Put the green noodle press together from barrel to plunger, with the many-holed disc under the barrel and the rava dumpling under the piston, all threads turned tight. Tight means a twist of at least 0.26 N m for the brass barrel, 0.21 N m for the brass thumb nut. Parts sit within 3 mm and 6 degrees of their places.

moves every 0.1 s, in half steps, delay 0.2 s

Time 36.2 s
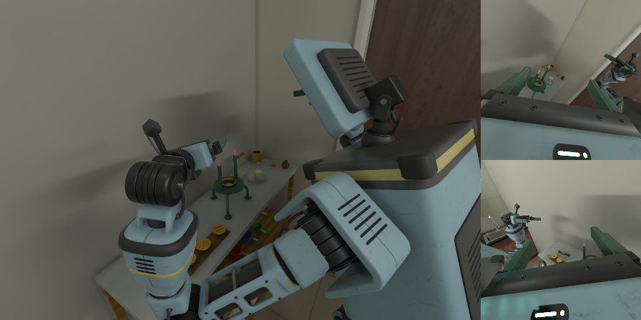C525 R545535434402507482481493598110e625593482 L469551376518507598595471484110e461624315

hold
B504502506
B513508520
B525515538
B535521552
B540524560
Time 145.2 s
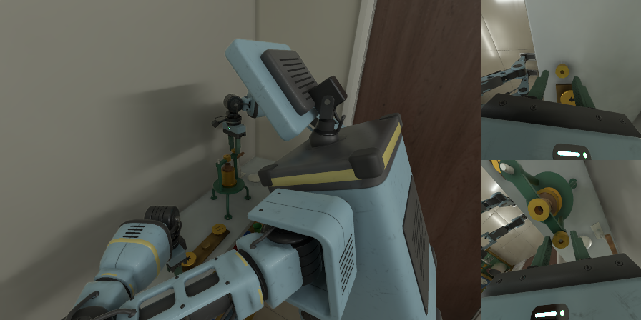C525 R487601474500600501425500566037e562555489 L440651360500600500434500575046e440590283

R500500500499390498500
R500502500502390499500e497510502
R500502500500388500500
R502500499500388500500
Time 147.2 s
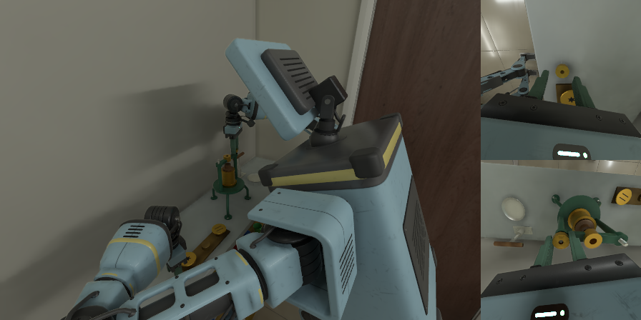C525 R487601474501600501456501410030e560561490 L440651360500600500434500575046e440590283

R501500502501606502500
R501500502501606502500
R501500502500606500500
R501500502500606500500
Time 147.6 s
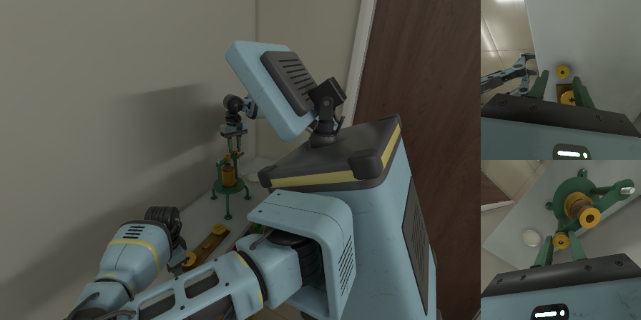C525 R487601474500600501406501467030e561558490 L440651360500600500434500575046e440590283

R501500502500606500500e505484497
R501498502500606500500
R501498502501606502500
R501498502501606502500
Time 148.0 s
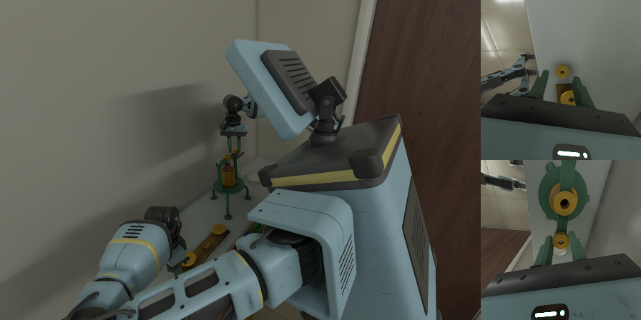C525 R486601474501600501410500543030e561556489 L440651360500600500434500575046e440589283

R501498502500606500500e507484496
R503498501500608500500
R503498501501608502500
R503498501501606502500
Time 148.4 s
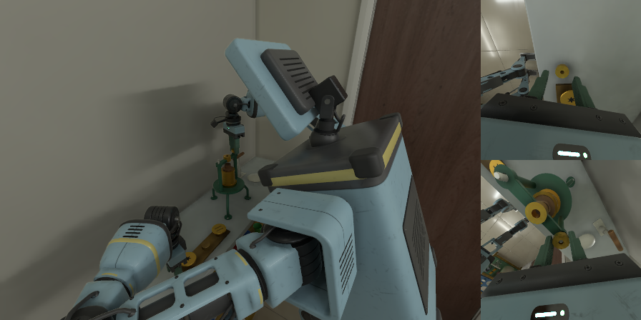C525 R486601474501600501467499594030e562553488 L440651360500600500434500575046e440590283

R503498501500606500500e506482494
R503498501500606500500
R503498501500606500500
R502498499500606500500
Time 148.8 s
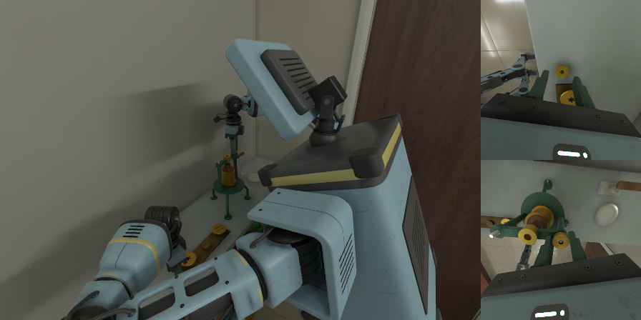C525 R486601474500600501543499590030e562550487 L440651360500600500434500575046e440590283

R502498499500606500500e503480491
R502498499498606501500
R502498499498606501500
R502498499498606501500e502476489
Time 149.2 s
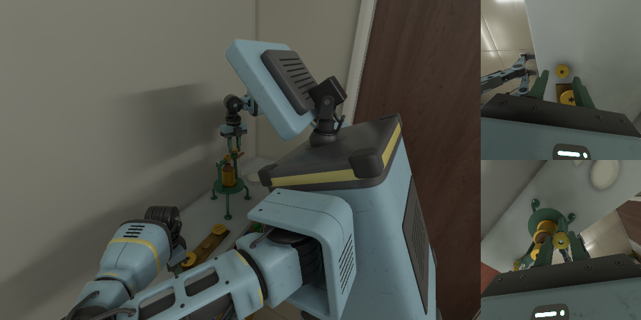C525 R487601474501600501594499533030e563546485 L440651360500600500434500575046e440590283

R502496499500606500500
R501496497500604500500
R499496498501604502500
R499496498501598502500
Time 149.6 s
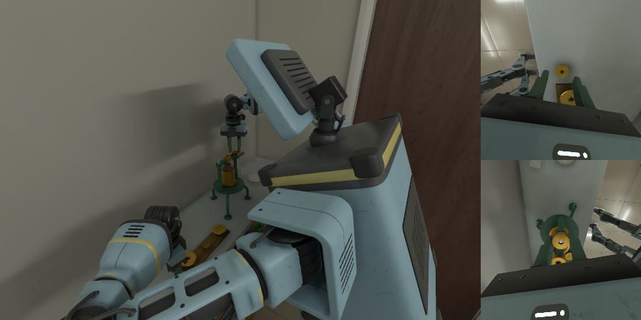C525 R487601474501600501590499457030e563542483 L440651360500600500434500575046e440590283

R499496498499564503500
hold
hold
R499496498500500500500
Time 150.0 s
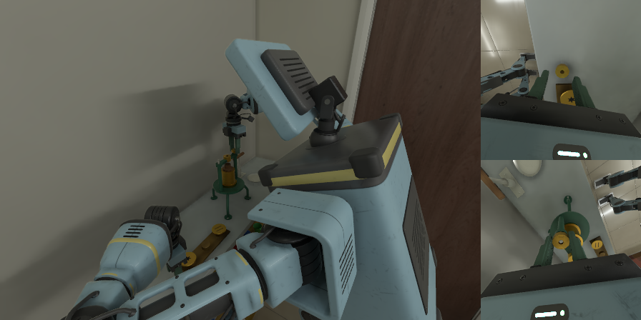C525 R487601474501600501561500421030e563540482 L440651360500600500434500575046e440590283

hold
hold
R499496498500486500510
R499496498500468500507
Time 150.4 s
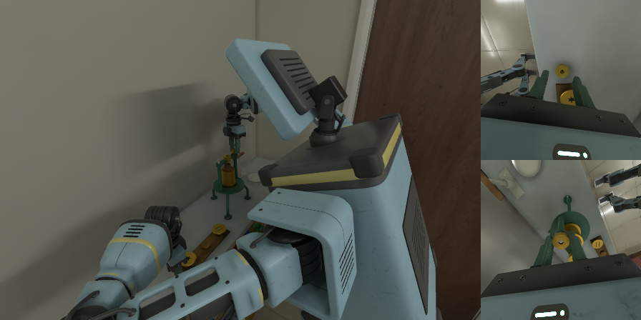C525 R487601474501600501561500421030e563540482 L440651360500600500434500575046e440590283

R499496498500434500500
R501502502500404500500e501514509
R502504503500392500500
R501502502502390499500
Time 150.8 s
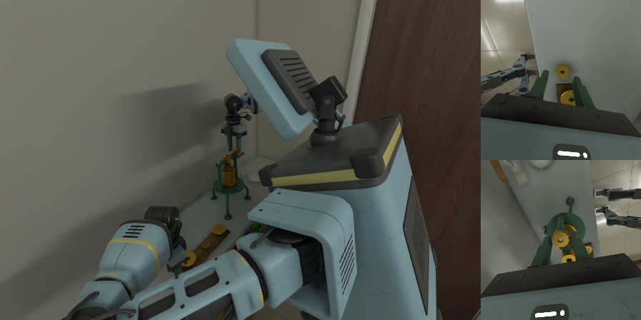C525 R487601474501600501589500455037e563542483 L440651360500600500434500575046e440590283

R500500500502388499500
R499500498500388500500
R500502500500388500500
R501502502502388499500e499512506
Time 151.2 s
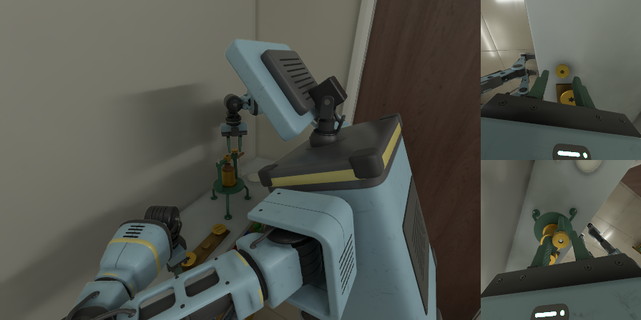C525 R487601474501600501594499535037e563547486 L440651360500600500434500575046e440590283

R501500502502388499500
R500498500500388500500
R500500500500388500500
R500500500500388500500
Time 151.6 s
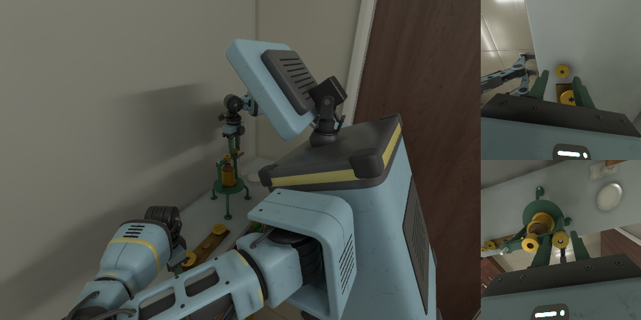C525 R487601474501600501538499593037e562550487 L440651360500600500434500575046e440590283

R502502499500388500500e498510504
R500500500502388499500
R500500500502388499500
R500500500499388498500
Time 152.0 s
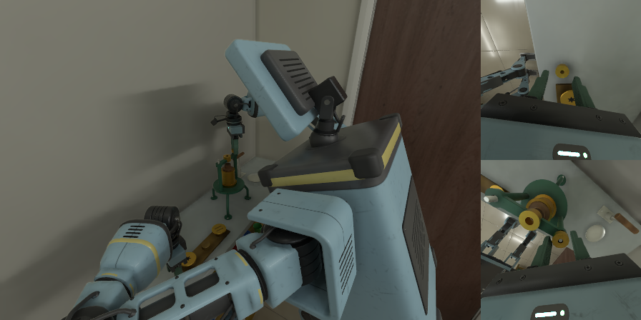C525 R487601474500600501457499590037e562553488 L440651360500600500434500575046e440590283

R500500500499388498500
R500500500500390500500e499508503
R500500500500388500500
R500500500500388500500
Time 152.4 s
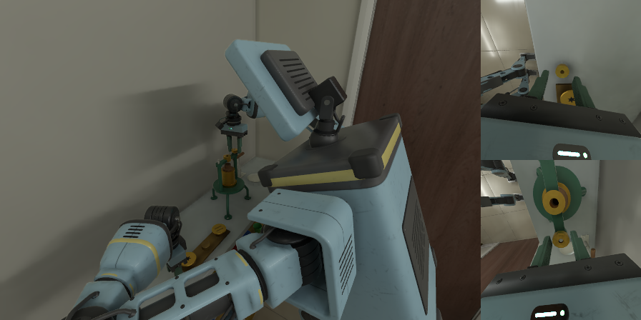C525 R487601474501600501405500530037e561556489 L440651360500600500434500575046e440590283

R500502500500388500500
R500500500500388500500
R500500500502388499500e498508501
R500500500502388499500
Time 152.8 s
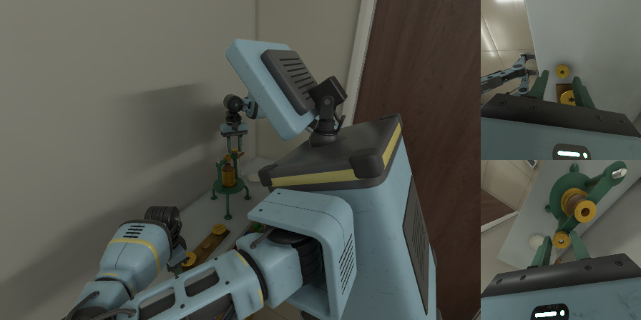C525 R487601474500600501409501459037e561559490 L440651360500600500434500575046e440590283

R500500500500388500500
R500500500500396500500
R500500500500434500500
hold
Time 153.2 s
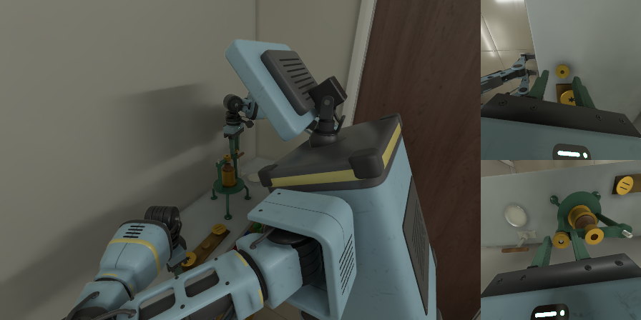C525 R487601474500600501476501403037e560562491 L440651360500600500434500575046e440590283

R500500500
R500500500500500500493
hold
hold
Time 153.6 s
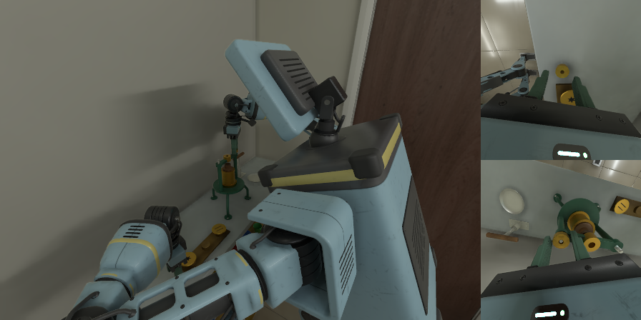C525 R487601474500600501487501401037e560562491 L440651360500600500434500575046e440590283

hold
hold
R500500500500500500493
hold
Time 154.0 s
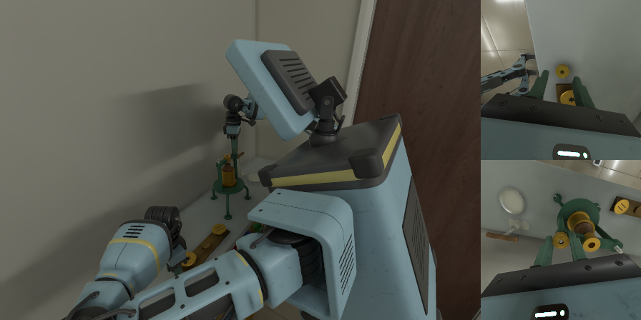C525 R487601474500600501487501401030e560562491 L440651360500600500434500575046e440590283

hold
R500500500500508500500e500494500
R500500500500544500500e502490499
R500500500500582500500
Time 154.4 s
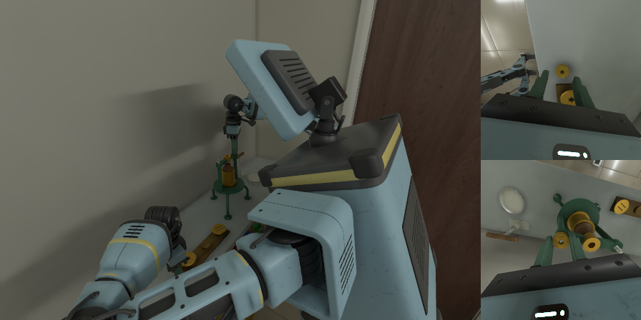C525 R487601474500600501485501401030e560562490 L440651360500600500434500575046e440590283

R501500502500602500500
R501500502500606500500e503488498
R501500502500606500500
R501500502500606500500
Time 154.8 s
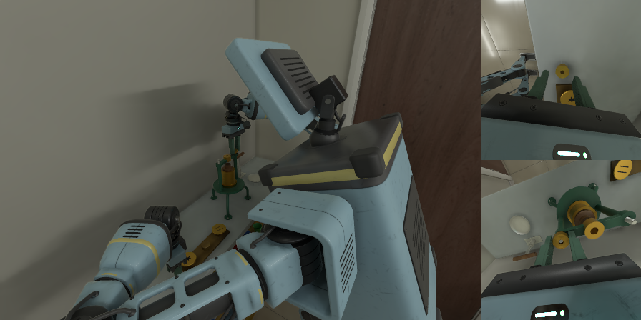C525 R487601474501600501426501432030e560560490 L440651360500600500434500575046e440589283

R501500502500606500500
R501498502500606500500e505486497
R501498502500608500500
R501498502501608502500
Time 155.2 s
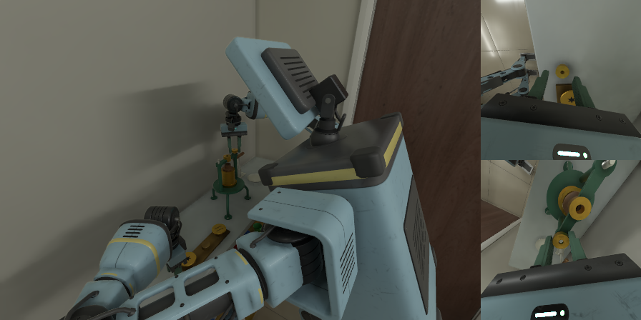C525 R487601474501600501400501504030e561558490 L440651360500600500434500575046e440589283

R501498502501606502500e507480496
R501498502500606500500
R501498502500606500500
R503498501500606500500
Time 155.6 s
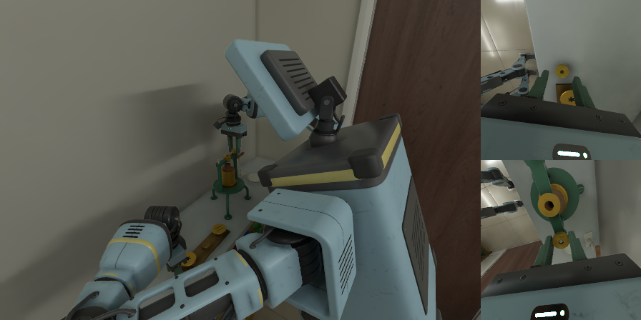C525 R486601474501600501425500567030e561555489 L440651360500600500434500575046e440590283

R503498501500606500500
R503498501500606500500e506480494
R503498501500606500500
R503498501500606500500
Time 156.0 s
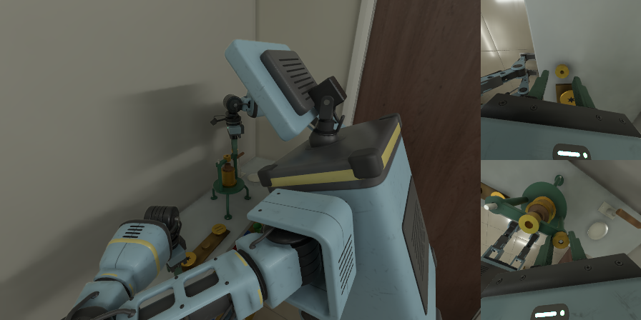C525 R486601474501600501504499600030e562552488 L440651360500600500434500575046e440590283

R503498501500606500500
R502498499500606500500
R502498499500606500500e503478491
R502498499500606500500
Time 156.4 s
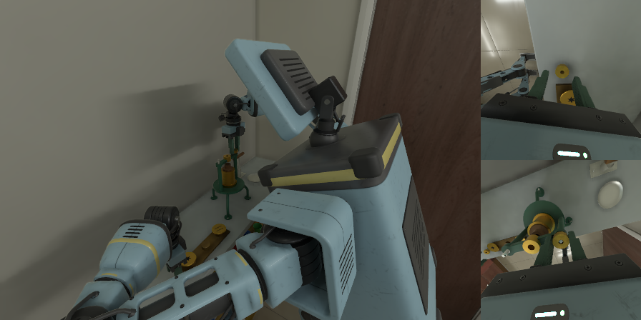C525 R486601474501600501573499568030e562549487 L440651360500600500434500575046e440590283

R502498499500606500500
R502496499498606501500
R502496499498606501500
R501496497501606502500e503474486
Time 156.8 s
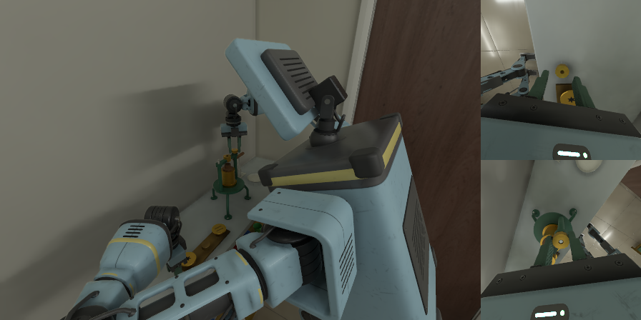C525 R487601474501600501600499496030e563545485 L440651360500600500434500575046e440590283

R499496498501606502500
R499496498498598501500
R499496498498562501500
R499496498500524500500
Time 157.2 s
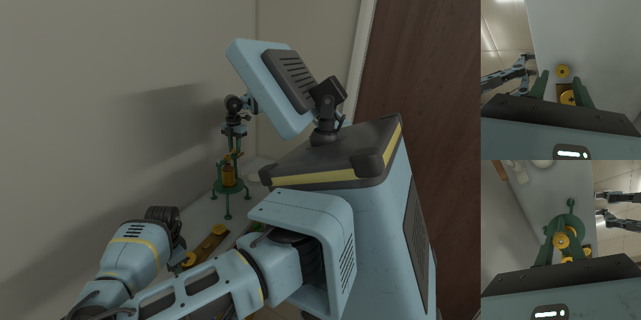C525 R487601474501600501570500428029e563541482 L440651360500600500434500575046e440590283

hold
hold
R499496498501486502510
R499496498501466502507
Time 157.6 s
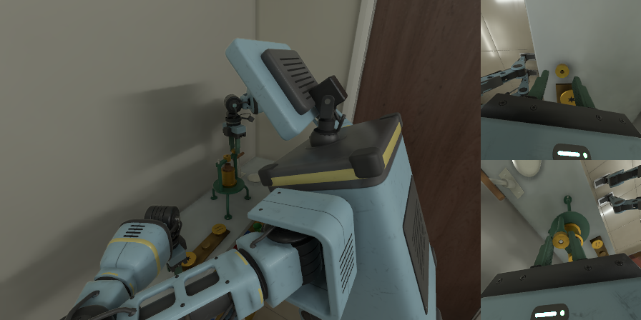C525 R487601474501600501561500421029e563540482 L440651360500600500434500575046e440590283

R500498500500434500500
R501502502499406498500e499518510
R501502502501392497500
R500502500502388499500
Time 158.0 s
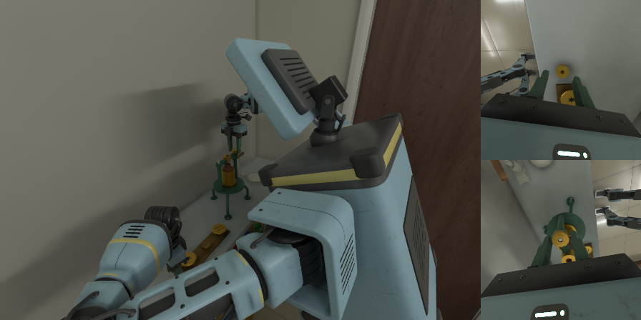C525 R487600474500600501585500447036e563541483 L440651360500600500434500575046e440589283

R500500500500388500500
R501502502500388500500e501516509
R501500502500388500500
R500500500500388500500
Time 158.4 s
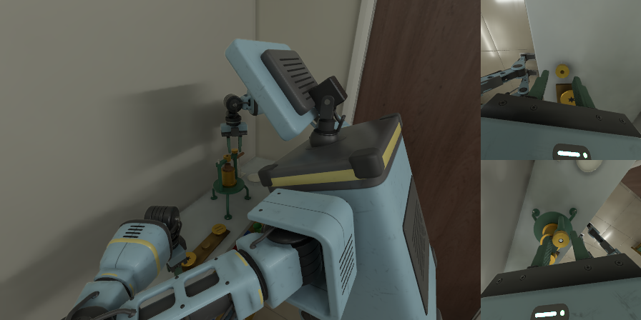C525 R487601474501600501597499526036e563546485 L440651360500600500434500575046e440590283

R500500500500388500500
R500500500502388499500
R502500499502388499500e499514506
R499500498500388500500
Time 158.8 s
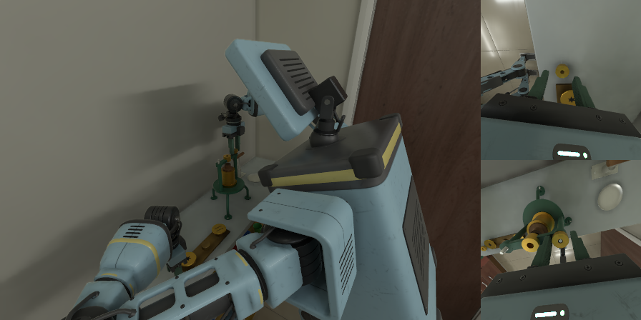C525 R487601474501600501537499593036e562551488 L440651360500600500434500575046e440590283

R500500500500388500500
R500502500500388500500e498512504
R500500500500388500500
R500500500502390499500
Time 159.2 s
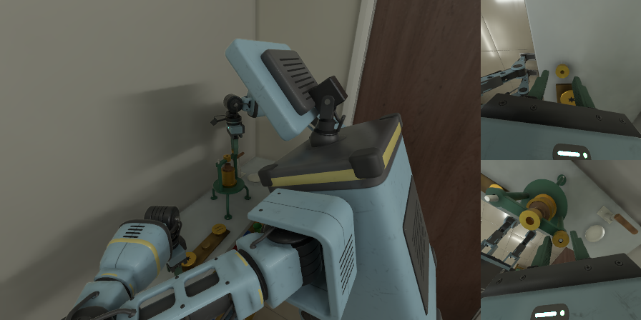C525 R487601474500600501456499590036e562554489 L440651360500600500434500575046e440590283

R500500500502390499500
R500500500500388500500e498512504
R501500502499388498500
R500500500499388498500
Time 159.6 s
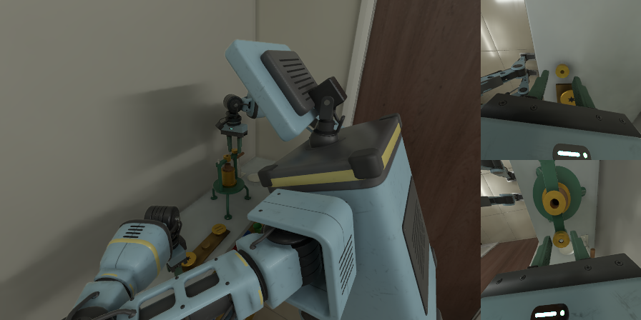C525 R487601474500600501408500539036e561556489 L440651360500600500434500575046e440590283

R500502500500388500500e497510502
R500500500500388500500
R500498500500388500500
R500500500500388500500
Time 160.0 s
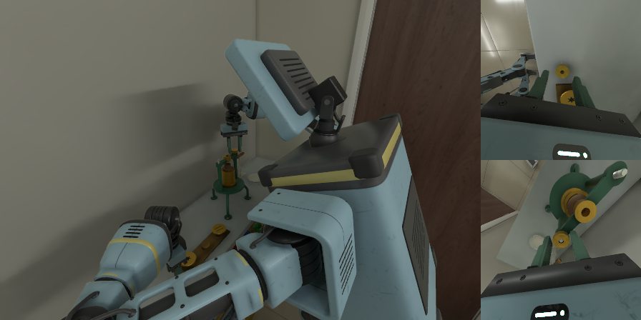C525 R487601474501600501414501449036e561559490 L440651360500600500434500575046e440590283

R500502500502388499500e498508501
R500500500502396499500
R500498500500434500500
R500500500500476500500
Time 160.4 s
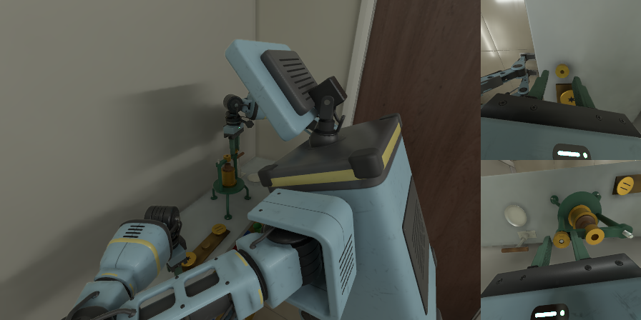C525 R487601474501600501469501405036e560561490 L440651360500600500434500575046e440590283

R500502500500496500500
R500502500500500500493
hold
R500500500500500500493
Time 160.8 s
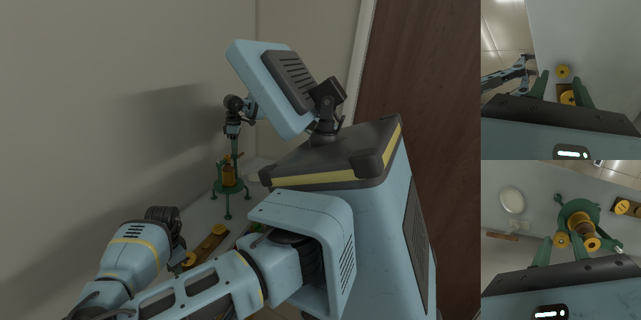C525 R487601474501600501488501401031e560562490 L440651360500600500434500575046e440590283

hold
R500500500500508500500
R500500500500544500493
R501500502500584500504
